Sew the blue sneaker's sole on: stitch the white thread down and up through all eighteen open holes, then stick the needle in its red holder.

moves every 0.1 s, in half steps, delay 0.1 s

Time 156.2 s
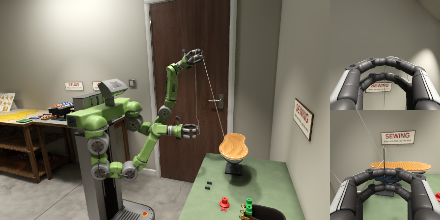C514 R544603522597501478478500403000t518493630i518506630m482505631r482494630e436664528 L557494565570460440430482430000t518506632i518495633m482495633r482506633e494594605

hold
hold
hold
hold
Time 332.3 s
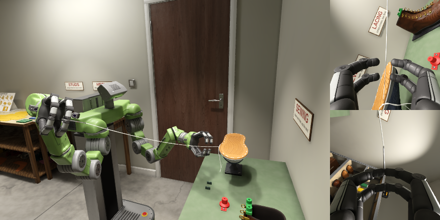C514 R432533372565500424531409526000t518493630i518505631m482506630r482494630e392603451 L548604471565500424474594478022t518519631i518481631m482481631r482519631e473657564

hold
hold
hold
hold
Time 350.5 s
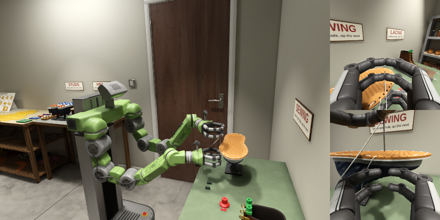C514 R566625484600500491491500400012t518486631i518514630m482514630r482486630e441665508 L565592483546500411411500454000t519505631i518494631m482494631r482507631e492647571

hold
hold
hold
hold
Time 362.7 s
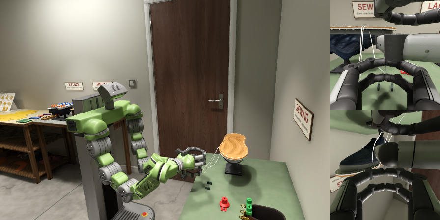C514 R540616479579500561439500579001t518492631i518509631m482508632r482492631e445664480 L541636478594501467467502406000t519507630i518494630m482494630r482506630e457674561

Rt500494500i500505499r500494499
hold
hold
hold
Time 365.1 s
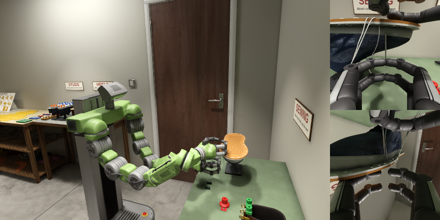C514 R565605482579500561439500579012t518486631i518514630m482514631r482486630e460646480 L565636480594500467467500406000t519507630i518494630m482494630r482506630e468669560

hold
hold
L499494503
L499492503
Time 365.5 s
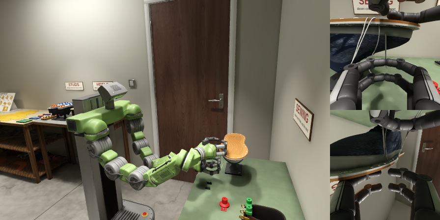C514 R565605482579500561439500579012t518486631i518514630m482514631r482486630e460646480 L565635480594500467467500406000t519507630i518494630m482494630r482506630e469669560

L500486504
L500482504503500501500
L499474503
L499468503
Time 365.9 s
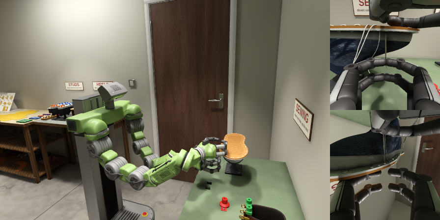C514 R565605482579500561439500579012t518486631i518514630m482514631r482486630e460646480 L565631480594501467467501406000t519507630i518494630m482494630r482506630e469667559

L499464503
L499462503
L499470503
L499478503
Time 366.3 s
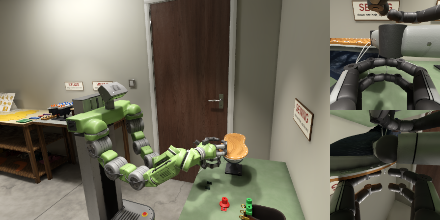C514 R565605482579500561439500579012t518486631i518514630m482514631r482486630e460646480 L565625480594501467467501406000t519507630i518494630m482494630r482506630e470663558

hold
hold
hold
hold
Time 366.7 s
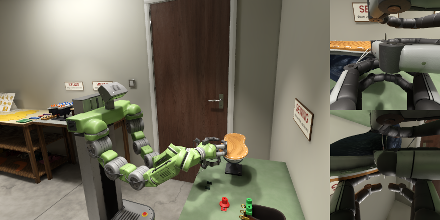C514 R565605482579500561439500579012t518486631i518514630m482514631r482486630e460646480 L565624480594501467467501406000t519507630i518494630m482494630r482506630e470663557

hold
hold
hold
hold
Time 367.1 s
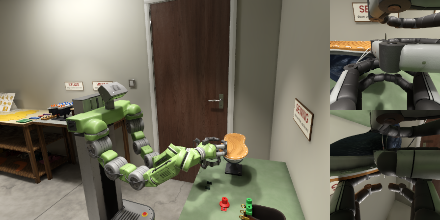C514 R565605482579500561439500579012t518486631i518514630m482514631r482486630e460646480 L565624480594501467467501406000t519507630i518494630m482494630r482506630e470663557

hold
hold
hold
hold
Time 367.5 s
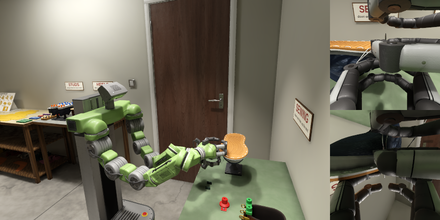C514 R565605482579500561439500579012t518486631i518514630m482514631r482486630e460646480 L565624480594501467467501406000t519507630i518494630m482494630r482506630e470663557

hold
hold
hold
hold
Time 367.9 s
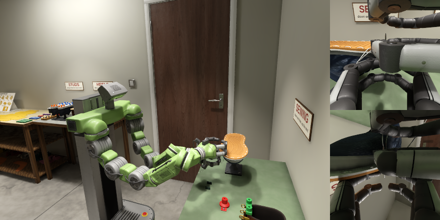C514 R565605482579500561439500579012t518486631i518514630m482514631r482486630e460646480 L565624480594501467467501406000t519507630i518494630m482494630r482506630e470663557

R501498502
hold
R502498504t500504500i500498500m500497500r500503500
Rt500506500i500495500m500495500r500505500
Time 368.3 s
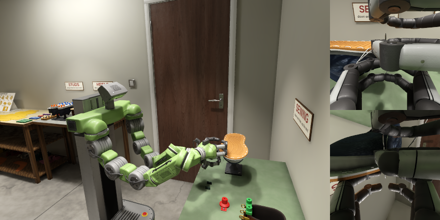C514 R565605482579500561439500579011t518487631i518513630m482514631r482486630e460645480 L565624480594501467467501406000t519507630i518494630m482494630r482506630e470663557

R499498503m500495500
Rt500504500i500495500m500495500r500505500
Rt500504500i500495500m500495500r500505500
Rt500504500i500495500m500495500r500505500
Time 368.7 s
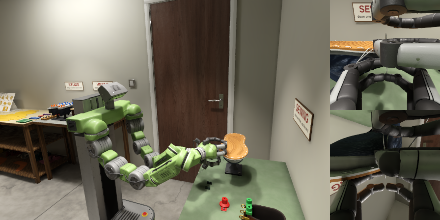C514 R565605482579500561439500579000t518493631i518508631m482508631r482492631e460645480 L565624480594501467467501406000t519507630i518494630m482494630r482506630e470663557

Rt500500499i500498499m500499499r500501499
Rt500501498i500496497m500496497r500503497
R496498502t500502497i500495496m500496496r500504496
Rt500503498i500494497m500495497r500505497
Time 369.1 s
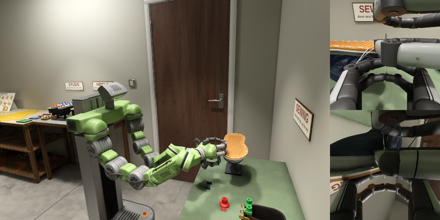C514 R565605481579500561439500579000t518493630i518507630m482506630r482494629e460645480 L565624480594501467467501406000t519507630i518494630m482494630r482506630e470663557

Ri500495498r500505498
R498498501 Lt500499500i500501499m500501499r500499499
Lt500504500i500496500m500496500r500504500
Lt500507501i500492501m500493501r500508501
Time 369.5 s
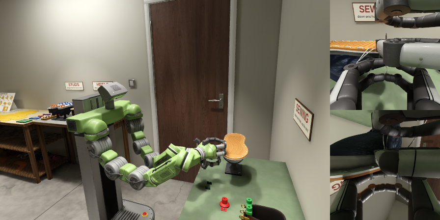C514 R565605481579500561439500579000t518494630i518506630m482506630r482494630e460645479 L565624480594501467467501406000t519508630i518494630m482492630r482507630e470663557

Li500492501
hold
Lm500498500r500502500
hold
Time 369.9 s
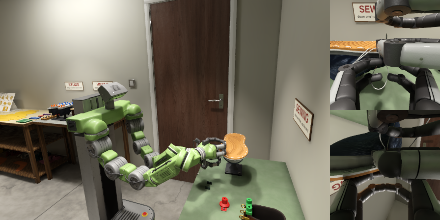C514 R565605481579500561439499579000t518494630i518506630m482506630r482494630e460645479 L565624480594501467467501406011t519514631i518486631m482487631r482514631e470663557

L497498503t500502500i500498500m500498500r500502500
R499496503 L490498507t500505500i500495500m500495500r500505500
R499492503 L481498511m500495500
R497478503 L468496526
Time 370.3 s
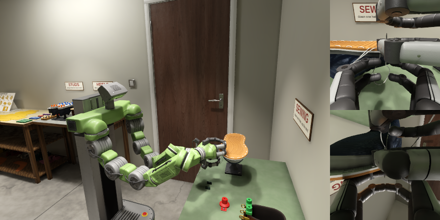C514 R565604481579500561439499579000t518494630i518506630m482506630r482494630e460645479 L562624482594501467467501406020t519518631i518482631m482482631r482518631e469664558

R497466503 L456496544
R497454503500502500500 L450498565
R496448500503506501500 L449498576
R482454490512518508500 L458498572
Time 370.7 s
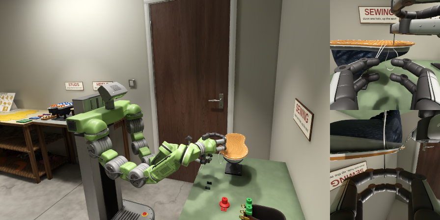C514 R564595480581500558442497581000t518494630i518506630m482506630r482494630e461640478 L552623495594501466466501406021t519519631i518481631m482481631r482519631e463672566

R465466476525536515500 L468498559
R444482460542558520500 L482498537
R427490447556574521500 L490500518
R421494442568584513500
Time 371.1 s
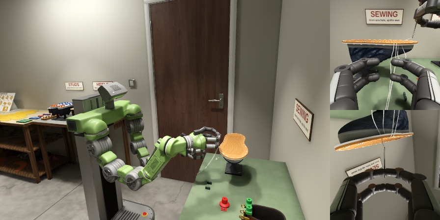C514 R554592471597500524477467592000t518494630i518506630m482506630r482494630e453651483 L548624502594501467466501406021t519519631i518481631m482481631r482519631e461676571

R420494440572586502500
R422496439571586492500
R423496438567586483500
R425492442557580476500
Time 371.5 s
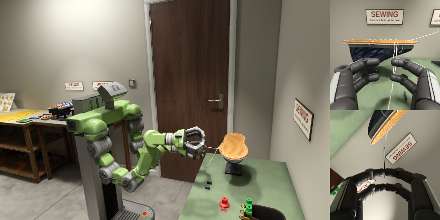C514 R535590454590500455527421555000t518494630i518506630m482506630r482494630e447659496 L548624502594501467467501406021t519519631i518481631m482481631r482519631e460676571

R429488447543568474500 L498496501504502498500
R434482453528552480500 L495490494513506494500
R437476459515536489500 L490484487523510492500
R435470455506524495500 L485478481532516488500
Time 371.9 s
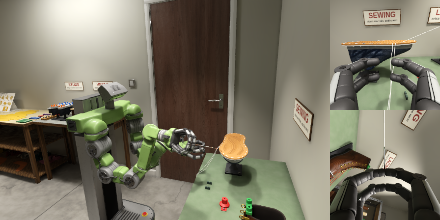C514 R520586443570500428530409529000t518494630i518506630m482506630r482494630e448657500 L547621499592501462462514409021t519519631i518481631m482481631r482519631e461675571

R428462449503516497500 L482474475538520482500
R419454438502510499500 L481472473541520479500
R410448429t500502500i500495497 L481472473540520477500
R404444421 L481472473539520475500
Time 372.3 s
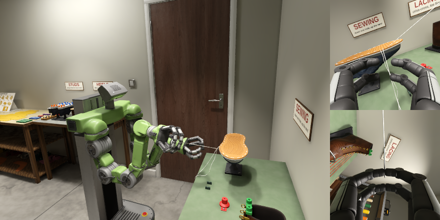C514 R503576428565500424531409526000t518494630i518506630m482506630r482494630e444651491 L543616493586501449454546424021t519519631i518481631m482481631r482519631e462672570

R402440420e461456415 L483474473538522474500
R400440421e455454411 L483472473538522472500
R402440420e440448422 L484472474536520473500e513488490
R402440420e428446430 L482472475535520471500e511498491
